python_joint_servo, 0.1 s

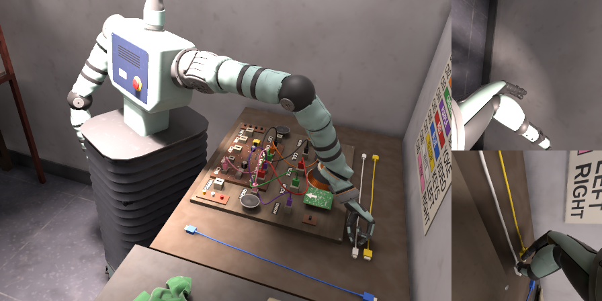R joints 49 101 -109 85 -151 55 -103, 185 -763 823, -53 -29 -80, 47 -88 1, 0, tips 13 30 103, 14 49 103, 5 37 61. L joints -33 15 -38 53 24 96 100, 52 303 646, 94 1 34, -27 -61 74, 81, tips 13 10 103, 18 -89 104, 3 -90 105. Torso joints 255. Base. Camera -593 -1050 1613, 56 61 -56, 76 -65 4
right.servo_j([0.863, 1.764, -1.901, 1.488, -2.637, 0.956, -1.803])
right.gripper.move(0.000)
right.move_thumb(0.013, 0.030, 0.103)
right.move_index(0.014, 0.049, 0.103)
right.move_middle(0.005, 0.037, 0.061)
left.servo_j([-0.582, 0.262, -0.658, 0.933, 0.422, 1.674, 1.742])
left.gripper.move(0.081)
left.move_thumb(0.013, 0.010, 0.103)
left.move_index(0.018, -0.089, 0.104)
left.move_middle(0.003, -0.090, 0.105)
torso.move(0.255)
base.move(0.000, 0.000, 0.000)

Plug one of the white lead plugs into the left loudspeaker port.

right.servo_j([0.868, 1.733, -1.946, 1.459, -2.642, 0.924, -1.751])
right.move_thumb(0.014, 0.034, 0.100)
right.move_index(0.015, 0.045, 0.101)
left.servo_j([-0.584, 0.264, -0.658, 0.937, 0.423, 1.673, 1.741])
left.move_middle(0.003, -0.089, 0.105)
